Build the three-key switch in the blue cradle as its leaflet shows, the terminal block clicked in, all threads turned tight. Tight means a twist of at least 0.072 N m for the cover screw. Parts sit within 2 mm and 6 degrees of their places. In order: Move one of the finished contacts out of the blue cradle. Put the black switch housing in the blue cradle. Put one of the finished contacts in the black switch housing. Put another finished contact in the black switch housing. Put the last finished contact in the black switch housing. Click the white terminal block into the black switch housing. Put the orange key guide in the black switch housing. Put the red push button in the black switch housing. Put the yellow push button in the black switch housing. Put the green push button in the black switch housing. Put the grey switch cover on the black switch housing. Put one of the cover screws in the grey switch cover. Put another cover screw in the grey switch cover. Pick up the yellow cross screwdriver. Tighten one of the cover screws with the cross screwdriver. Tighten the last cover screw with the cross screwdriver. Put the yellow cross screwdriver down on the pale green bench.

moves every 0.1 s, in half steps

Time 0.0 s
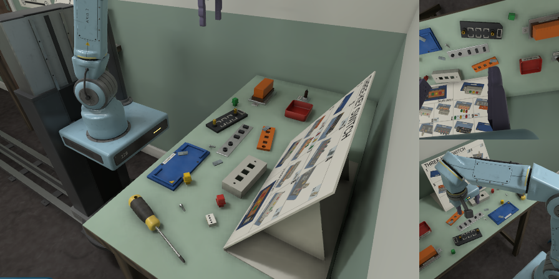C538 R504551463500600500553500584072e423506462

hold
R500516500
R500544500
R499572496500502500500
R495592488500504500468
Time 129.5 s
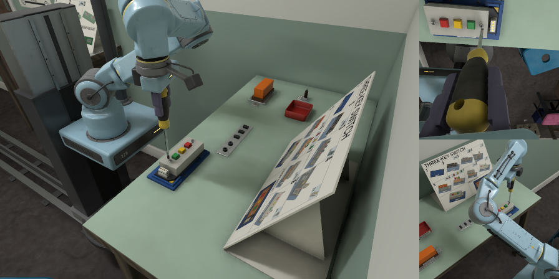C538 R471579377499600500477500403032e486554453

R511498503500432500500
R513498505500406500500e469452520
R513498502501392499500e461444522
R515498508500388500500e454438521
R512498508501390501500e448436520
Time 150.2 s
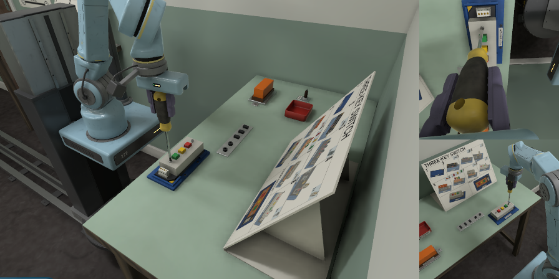C538 R468581382500600500408500538032e427508449

R501506504500524500500e510502508
R504506507500552500500
R507506510500576500500
R509506510500594500500
R511506509500602500500
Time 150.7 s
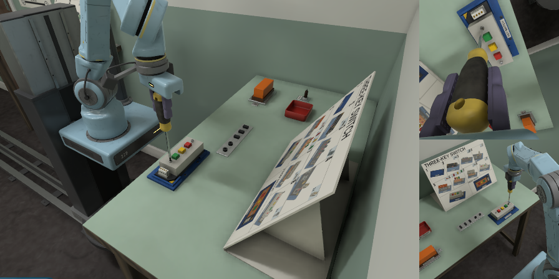C538 R469581384500600500440500580032e429509452

R514506506500604500500e529508517
R517506504500606500500e537512520
R515506502499610499500e541514522
R516506499499614499500
R514506495499616499500
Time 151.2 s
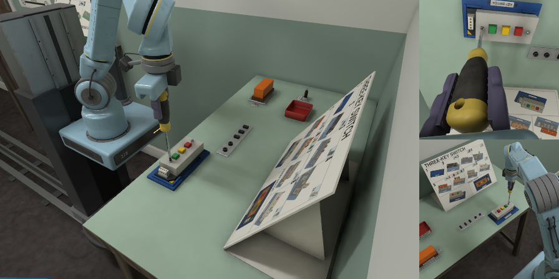C538 R472581385501600500536499593032e438512456

R517506492499616501500e567532520
R515506489499614501500e577540522
R512506486499614501500e578544518
R508506485497616500500e577548513
R502506485497616500500e577556511
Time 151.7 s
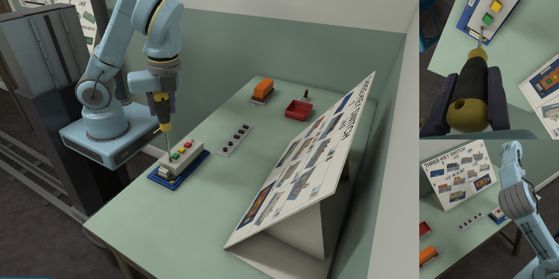C538 R475581382500600501599499514032e457521461

R499506484497616500500e578562505
R495506483499614501500e574564498
R491506484499616501500e571568492
R491506487497616503500
R489506488498616504500
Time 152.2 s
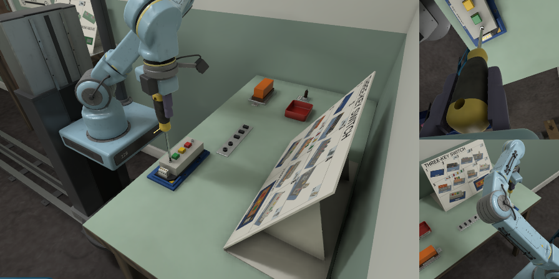C538 R474581378501600501559500420032e475537459

R486506491498616504500
R483506496497612503500e553574481
R484506501497600503500
R490506501498578504500
R493502501498544504500
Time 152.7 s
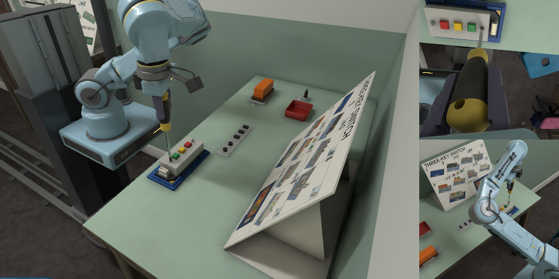C538 R471581377501600500470501405032e485552454

R499498501498508504500
R499494499500494503500
R499490499
R499490499500484500500
R506496500500462500500
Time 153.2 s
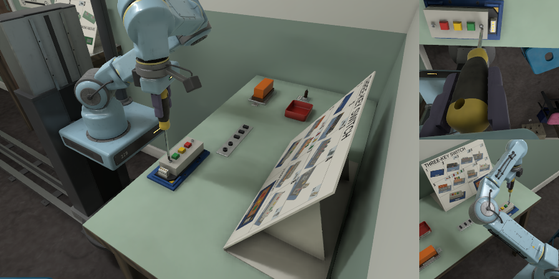C538 R471580377500600500472500404032e484551454

R508498500500434500500
R513498502500408500500e467452520
R514498506500392500500e458444522
R514498509500390500500e451440520
R512498510500392500500e447438516
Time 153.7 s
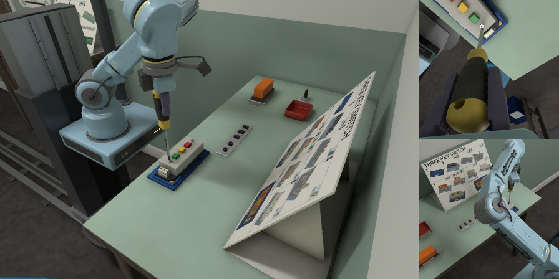C538 R474579378500600500554500416032e475538459

R512498510501388501500e440438511
R509500513501388501500e436440507
R502498514500392500500e433444504
R499498517500390500500e428446501
R496498517500390500500e428450495
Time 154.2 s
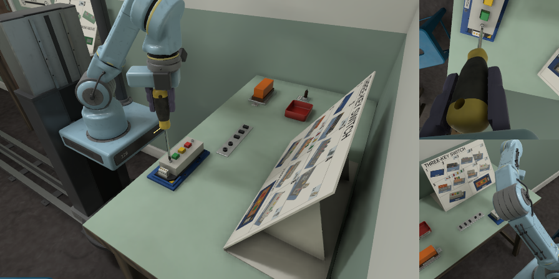C538 R475579382500600500600500506032e457522461

R494500514500390500500e430456488
R490500512500390500500e431462484
R491498508501392501500e436468480
R490498507501392501500e440474479
R486500505500390500500e446478482
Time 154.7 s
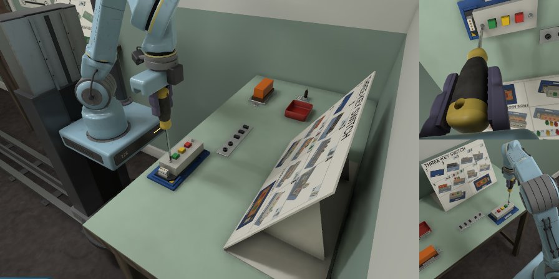C538 R474579385500600500553500585032e439512456

R483500502501390499500e453482484
R484498501500392500500e463486483
R485498495500394500500e470490484
R487500495500396500500e477494483
R489500491500400500500e482498484
